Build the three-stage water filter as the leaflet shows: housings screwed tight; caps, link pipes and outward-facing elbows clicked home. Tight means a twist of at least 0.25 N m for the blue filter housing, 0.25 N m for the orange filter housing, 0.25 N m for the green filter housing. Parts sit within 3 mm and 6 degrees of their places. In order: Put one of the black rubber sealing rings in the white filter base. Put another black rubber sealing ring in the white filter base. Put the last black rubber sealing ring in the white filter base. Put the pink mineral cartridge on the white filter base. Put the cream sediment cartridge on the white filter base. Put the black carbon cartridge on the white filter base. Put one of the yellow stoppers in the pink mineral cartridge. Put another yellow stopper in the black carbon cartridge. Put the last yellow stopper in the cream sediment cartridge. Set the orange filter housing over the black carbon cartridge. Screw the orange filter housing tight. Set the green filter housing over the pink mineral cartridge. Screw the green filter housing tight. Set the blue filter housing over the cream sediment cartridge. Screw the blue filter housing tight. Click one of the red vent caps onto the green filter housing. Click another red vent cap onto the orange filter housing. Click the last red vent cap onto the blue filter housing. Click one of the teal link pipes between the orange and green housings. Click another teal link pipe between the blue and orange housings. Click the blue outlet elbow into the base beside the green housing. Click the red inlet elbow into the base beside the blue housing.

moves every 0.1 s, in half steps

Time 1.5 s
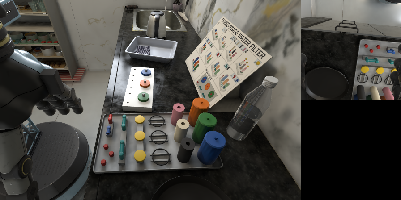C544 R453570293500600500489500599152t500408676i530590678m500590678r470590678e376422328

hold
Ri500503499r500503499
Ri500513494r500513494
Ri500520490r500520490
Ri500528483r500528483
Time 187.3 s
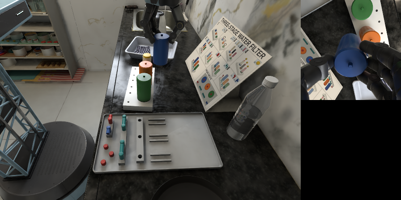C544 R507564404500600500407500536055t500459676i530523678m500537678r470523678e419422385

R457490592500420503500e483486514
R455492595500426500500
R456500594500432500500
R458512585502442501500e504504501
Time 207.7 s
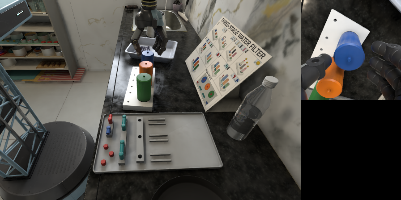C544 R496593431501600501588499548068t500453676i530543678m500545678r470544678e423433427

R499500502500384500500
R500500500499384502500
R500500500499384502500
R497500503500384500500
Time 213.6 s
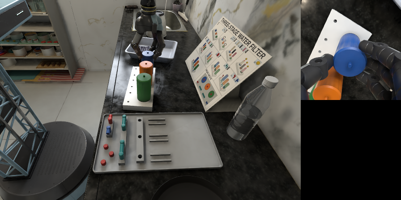C544 R496597431500600501595499533054t500459676i530522678m500536678r470521678e425436429

R504500498500612500500
R504500498501612498500e483518561
R503502497501612498500
R501502498500610500500
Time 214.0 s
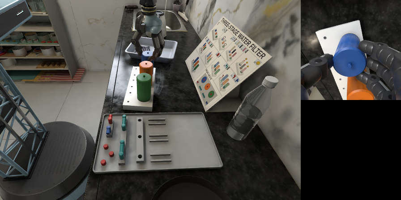C544 R496597431500600501590500456054t500459676i530521678m500536678r470521678e422439441

R501502498500608500500
R500502500498606499500
R500502500498604499500e480528562
R500502500500602500500
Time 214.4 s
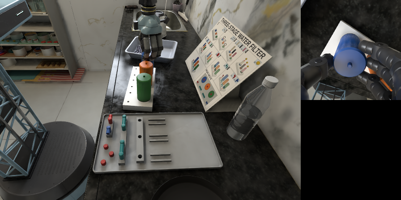C544 R496598431500600500537500407054t500459676i530521678m500536678r470521678e419443452

R500504500500602500500
R502504501500602500500
R500504503498600499500e482536556
R500504503500598500500
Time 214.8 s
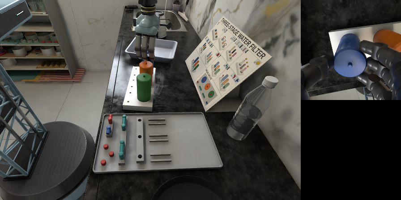C544 R495598431500600499468499405054t500460676i530522678m500537678r470522678e416449462

R500502503500596500500e485538550
R502502501500596500500r500492498
R500502503500594500500
R500502503500590500500
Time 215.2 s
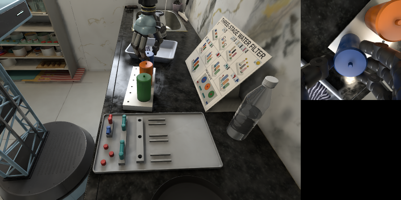C544 R495598431500600499416499446054t500460676i530522678m500537678r470522678e414456471

R500502503500578500500e492532532
R500502503500564500500
R500502503501550498500
R500502503501538498500i500494499m500490499r500491497
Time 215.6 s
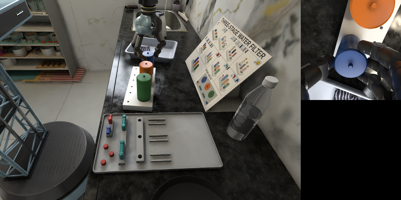C544 R495598431500600499401500484054t500460676i530518677m500538678r470524679e412461475

R501502506500524500500i500497499r500489496
hold
Rr500486495
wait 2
Rt500508498i500499500m500494499r500492497
Rt500501500i500499500m500499500r500499500
Rt500499500i500501500m500501500r500501500
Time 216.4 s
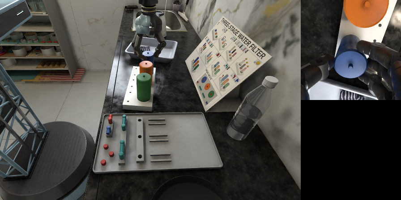C544 R496598431500600499400500491056t500460676i530517677m500539678r470526679e412462476

hold
Rt500499500i500502500m500501500r500501500
R498502506t500499500i500502500
Rt500495500i500505500m500504500r500503500
Rt500492500i500514500m500508500r500510499
Rt500490500i500522500m500510500r500519499
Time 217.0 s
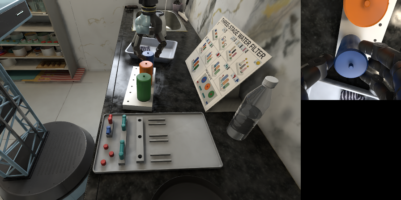C544 R496598431500600499400500491064t500456676i530523677m500543678r470530679e412462477

Ri500527500m500507500
Rt500496500i500519500m500502500r500510500
Rt500499500i500508501m500499500r500503500
Rt500502500i500500501m500498500
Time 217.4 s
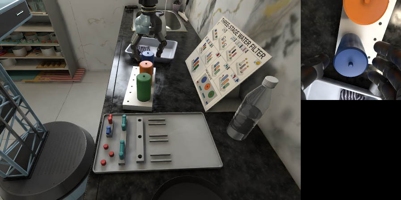C544 R495598432500600499400500491076t500449676i530547678m500548678r470545678e412462477

Rt500503500m500497500
Ri500498500m500497500
Rt500503500
Rt500502500
hold
R500490500
R498478499e492492501
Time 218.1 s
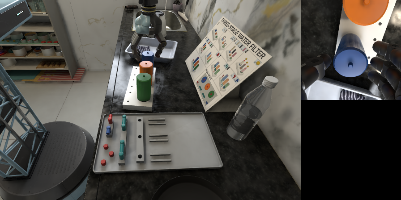C544 R495598432500600499400499491070t500452676i530546678m500546678r470545678e412462477

R498472499e489490501
R498474499e492490501
R500484500
hold
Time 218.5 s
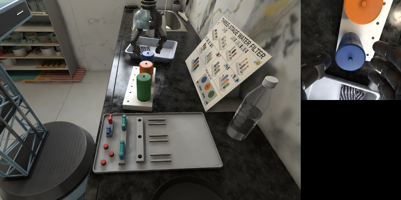C544 R495593431500600499400500491070t500453676i530546678m500546678r470545678e410460477

R500500500
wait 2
Rt500499500i500502500m500501500r500502500
Rt500490503i500517502m500510502r500517502
Rt500474504i500541500m500525503r500541500
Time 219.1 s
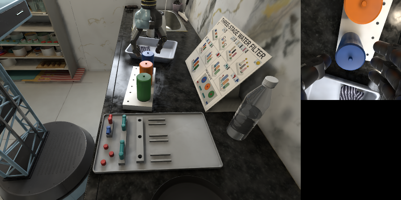C544 R495593432500600499400499491074t500451677i530549679m500548679r470549679e410460477

Rt500463502i500562488m500537501r500562488
Rt500467498i500560478m500534497r500560478
Rt500480497i500539479r500539479
Rt500488496r500519487
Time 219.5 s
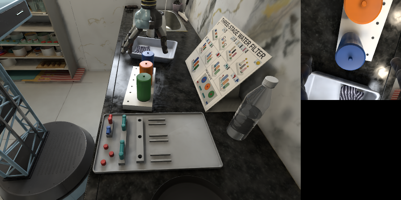C544 R495593432500600499400499491149t500415678i530618663m500587679r470617663e410460477

Ri500507494r500507494
Rt500495498
R500500497t500500499m500497500r500501499
R495498491500498500500t500505500m500493500
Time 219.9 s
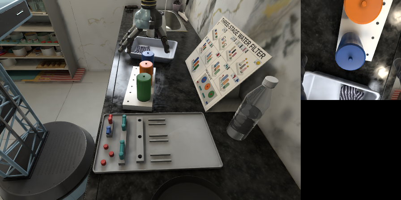C544 R495593432500600499400499491152t500409676i530624657m500590678r470624657e410460477

R488496483500496500500t500509500m500490500
R483494473500494500500t500510500m500490500
R480494465500490500500t500510500m500490500
R476494457500486500500t500508500m500490500
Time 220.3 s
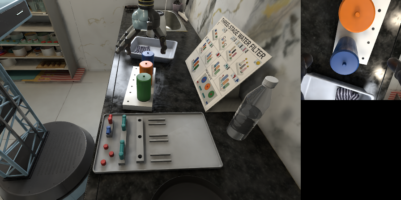C544 R492592427500600499401500487133t500420676i530624657m500576678r470625657e410457474

R472494449500484500500t500507500m500489500
R471492445502482501500t500506499m500489500
R472494443499480502500t500507499m500489500e507478472
R472498443499478502500t500507499m500489500e508482475
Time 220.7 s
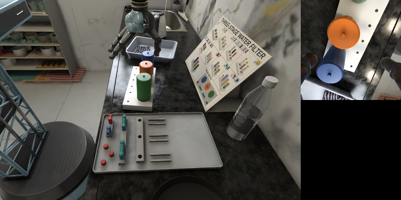C544 R487590416500600500403500474112t500428676i530625657m500563678r470625657e411451468

R473500444499478502500t500508500m500488500
R475502443499478502500t500508500m500488500
R478502442499476502500t500509500m500488497
R479504444500474500500t500509500m500488491
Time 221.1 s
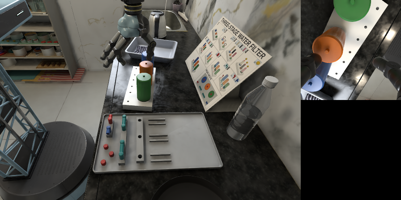C544 R482591405499600499409499459089t500437676i530625657m500549678r470625657e414447462

R480504442500474500500t500510500m500489487
R480506442499474502500t500510500m500490485
R479508441499474502500t500501500m500490490e522492467
R477512440497474503500t500501500m500490495
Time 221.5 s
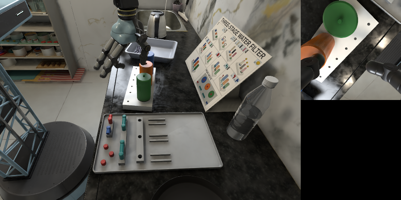C544 R478591395500600499417499444071t500441676i530625657m500535663r470625657e418443453

R483510442499474502500m500490499
R483508445499472502500m500489500
R482508443499472502500t500508500i500499501m500495498r500498501
R483508442497472500500t500498500i500501500m500499500r500500501
